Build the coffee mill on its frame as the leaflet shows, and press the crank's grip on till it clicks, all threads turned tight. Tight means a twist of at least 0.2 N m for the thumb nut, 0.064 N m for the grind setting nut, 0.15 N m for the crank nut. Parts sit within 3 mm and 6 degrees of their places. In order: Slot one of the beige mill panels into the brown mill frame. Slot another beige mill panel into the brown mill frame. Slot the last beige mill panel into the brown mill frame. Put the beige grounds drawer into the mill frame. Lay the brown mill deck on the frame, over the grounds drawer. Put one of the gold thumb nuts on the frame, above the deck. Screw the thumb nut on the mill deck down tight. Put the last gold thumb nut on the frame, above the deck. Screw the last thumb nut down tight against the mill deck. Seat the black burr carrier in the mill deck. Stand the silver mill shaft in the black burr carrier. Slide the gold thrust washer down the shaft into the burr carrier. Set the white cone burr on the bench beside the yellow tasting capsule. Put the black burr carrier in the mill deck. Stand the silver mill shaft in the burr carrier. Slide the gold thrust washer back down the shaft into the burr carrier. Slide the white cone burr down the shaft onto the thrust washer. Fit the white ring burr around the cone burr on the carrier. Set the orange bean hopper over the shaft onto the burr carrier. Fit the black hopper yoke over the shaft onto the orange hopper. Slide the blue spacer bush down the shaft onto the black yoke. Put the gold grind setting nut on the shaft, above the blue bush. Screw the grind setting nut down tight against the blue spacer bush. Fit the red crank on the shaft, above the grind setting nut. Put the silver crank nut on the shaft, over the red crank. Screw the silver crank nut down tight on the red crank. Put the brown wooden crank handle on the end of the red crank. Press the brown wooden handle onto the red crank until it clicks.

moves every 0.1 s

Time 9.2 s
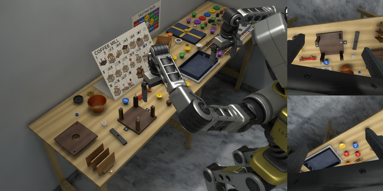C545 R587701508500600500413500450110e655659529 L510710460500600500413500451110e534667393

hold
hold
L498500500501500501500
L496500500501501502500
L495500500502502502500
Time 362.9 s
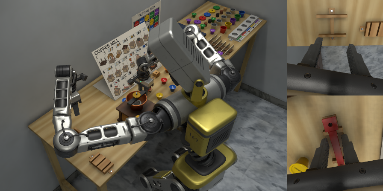C545 R497785539500600500424500565018e557692548 L419734462500600500558500419048e429701394

hold
hold
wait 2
R500491500
R500480500
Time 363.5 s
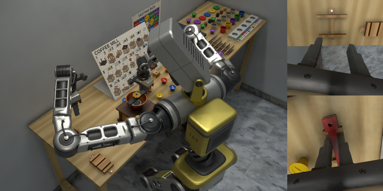C545 R497783539500600500424500565013e558691548 L419734463500600500558500419048e429701394

R500465499
R500453497
R500446494
R500444491
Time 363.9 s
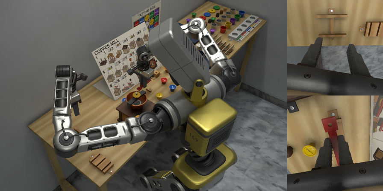C545 R497764538500600500424500565013e563681547 L419734462500600500558500419048e429701394

R500445486e509471490
R501448479e506472487
R501454470e503475486
R501461461e499477484
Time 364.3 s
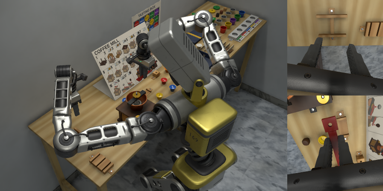C545 R497742528500600500424500565013e566669542 L419734462500600500558500419048e429701394

R500471453e494479482
R500481449e491482481
R501490450e489486482
R501497455e488490483
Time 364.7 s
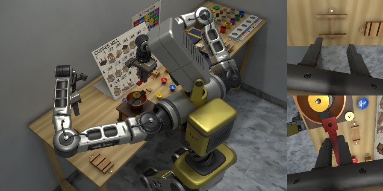C545 R497732507500600501424500565013e562661534 L419734462500600500558500419048e429701394

R500504467e489494488
R500508480
R500506491
hold
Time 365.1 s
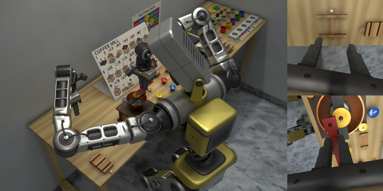C545 R497734497500600500424500565013e558660530 L419734462500600500558500419048e429700394

R500500500
hold
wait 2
R497501504
R494501508
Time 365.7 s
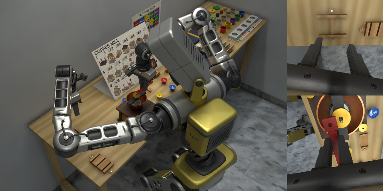C545 R496735498500600500424500565013e558660530 L419734462500600500558500419048e429701394

R493502509
R494502507
R496502504
R498503502
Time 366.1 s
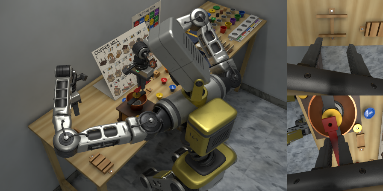C545 R494735501500600500424500565013e556662531 L419734462500600500558500419048e429701394

R499506501
R500508500
R500509500
R500509500
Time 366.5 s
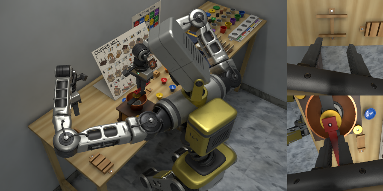C545 R494739501500600500424500565013e555663531 L419734462500600500558500419048e429701394

R500509500
R500508499
hold
R500501500
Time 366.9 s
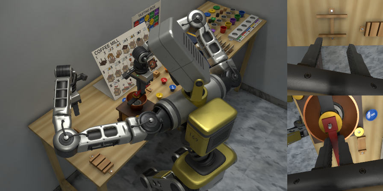C545 R494742501500600500424500565013e554664532 L419734462500600500558500419048e429700394

hold
hold
R500501500500500500511
hold
hold
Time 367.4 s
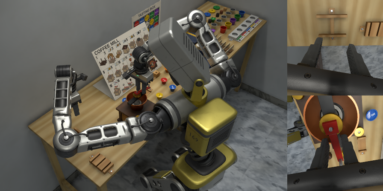C545 R494742501500600500424500565024e555664532 L419734462500600500558500419048e429701394

hold
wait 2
R500490500 L500490500
R500479500 L500480500
R503474502 L500476500
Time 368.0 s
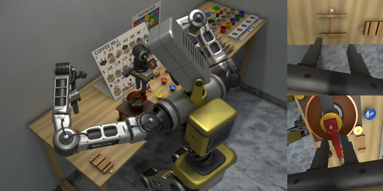C545 R494738501500600500424500565024e556663532 L419730462500600500558500419048e429699395

R507476504e513490499 L500479500
R514483507e519491503 L500487500
R524492512e526495509
R536501519e536499516
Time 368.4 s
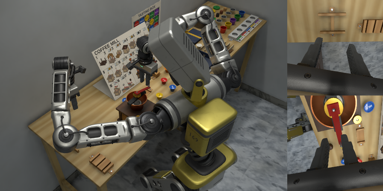C545 R500730504500600500424500565024e564659533 L419724462500600500558500419048e428698397

R545508525e546502520
R550513526e551506520
R551516526e552511518
R549519525e551515515 L500500500
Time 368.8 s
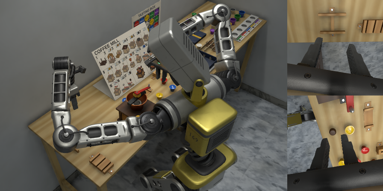C545 R521735515499600500424500565024e586662541 L419724462501600500558500419048e428698397

R544521523e546517512
R532520516
R519517510
R508510505
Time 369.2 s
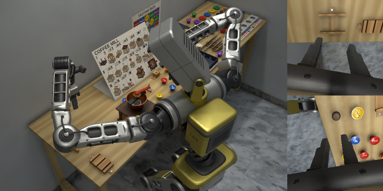C545 R536744522500600500424500565024e601669545 L419724462500600500558500419048e428698397

hold
hold
hold
B499500498
B498500492
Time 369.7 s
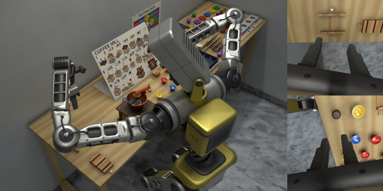C545 R536744522500600500424500565024e602669545 L419724463500600500558500419048e428698397

B495500483
B492500474
R501500500 L501499501 B490500465
B488501456
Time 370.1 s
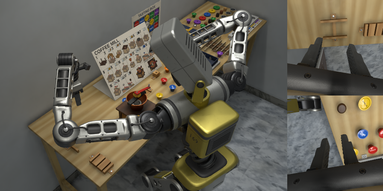C545 R544744520500600500429500570024e611669539 L423724470501600500552500415048e427698404

L500500501 B485501449
B483501443
R501500499 B482501437
L500500501 B481501431
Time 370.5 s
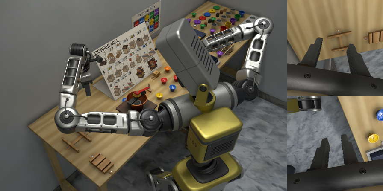C545 R562744514500600500442500582024e631669521 L433724486501600500536500407048e426698420

B479501426
L501500500 B478502423
B477502421
B477502420
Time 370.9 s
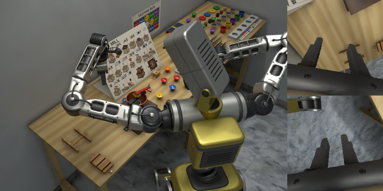C545 R583744501500600500463500593024e652669492 L452724504501600500514500401048e430698441

B477502419
B477502420
B478501422
B479501425
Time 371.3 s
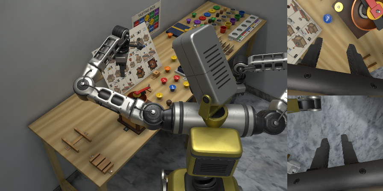C545 R602744483500600500486500599024e666669457 L475724517500600500489500401048e438698462

B480501429
B481501433
B482501439
B484501445
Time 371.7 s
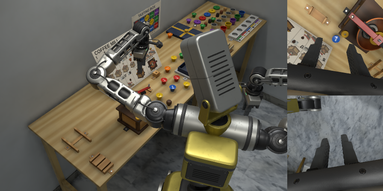C545 R614744464500600500507500600024e671669425 L497724524500600500469500405048e449698477

L499500500 B487501453
B489501460
B491500469
L499500500 B493500477
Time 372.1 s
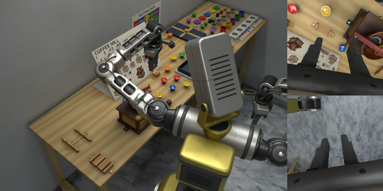C545 R619744452500600500520500598024e671669406 L510724526500600500457500410048e457698486

R500500501 B496500486
R499500501 L499500500
B504500498
B511500497
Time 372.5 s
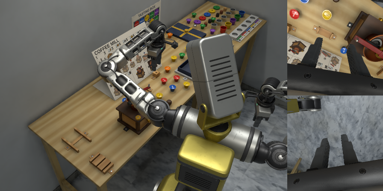C545 R620744450500600500522500597024e671669403 L513724526500600500455500411048e459698487

B518500493
B525500490
B532499487
B538499484
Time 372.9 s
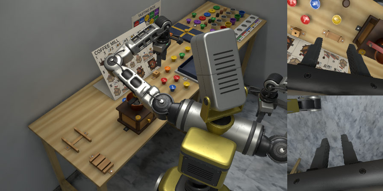C545 R626744457500600500525500597024e676669409 L521724536501600500453500412048e467698499

B543499482
B549499480
B554499478
B558499476
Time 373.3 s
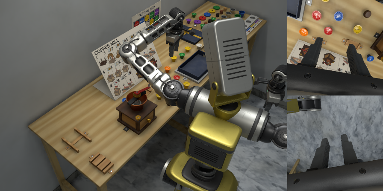C545 R640744471500600500531500595024e686669420 L540724557500600500447500415048e483698523

B562499475
B565499473
B568498472
B570498471
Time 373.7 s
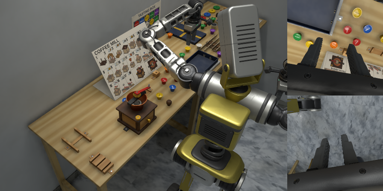C545 R659744489500600500538500592024e701669434 L567724583500600500440500420048e507698554

L501500500 B571498471
B571498471
B571498471
B570498471
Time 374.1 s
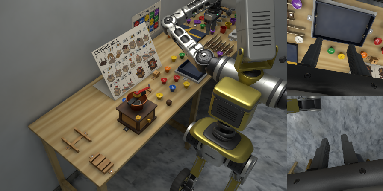C545 R682744507500600500547500589024e719669448 L599724608500600500434500425048e537698585

B569498472
B567498473
B564499474
B560499475
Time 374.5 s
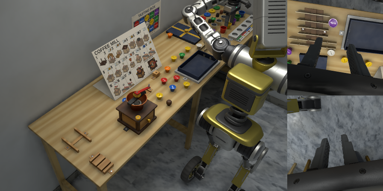C545 R705744522500600500554500584024e737669460 L631724630500600499427500431048e567698611

B555499477
B551499479
B546499481
L499500500 B540499483
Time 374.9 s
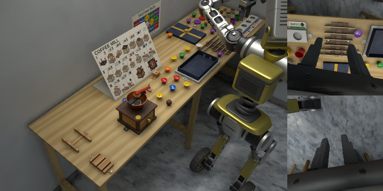C545 R724744532500600500559500581024e752669468 L657724644500600499423500436048e592698630

B534499486
B527500489
B521500492
B514500494
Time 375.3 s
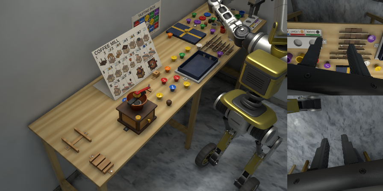C545 R735744537500600500562500578024e760669472 L671724652500600499421500439048e606698640

B507500497
B503500502
B505500510
B510500519
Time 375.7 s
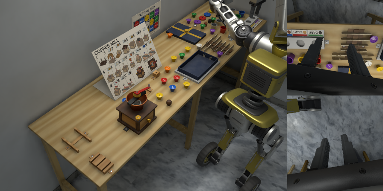C545 R736744538500600500562500579024e763669474 L672724653500600500421500438048e607698641

B516500529
R500500501 L499501501 B521501538
R500500501 B526501546
B530502554
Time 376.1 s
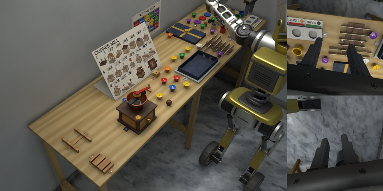C545 R740744553500600500553500585024e773669492 L663724660500600500429500430048e600698640

R501500501500499500500 L500500500 B533502561
R500500501 B536502567
B539502572
L500500500 B541503576
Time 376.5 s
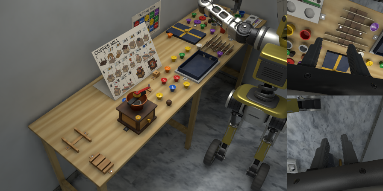C545 R743744580500600500534500594024e788669528 L647724669500600500444500417048e588698638

B542503578
B543503579
B543503580
B543504579
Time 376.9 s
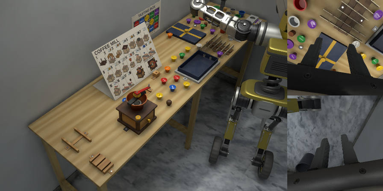C545 R740744613500600500510500600024e796669572 L624724676500600500466500406048e575698631

B542504577
B540503574
B537502570
B534502564
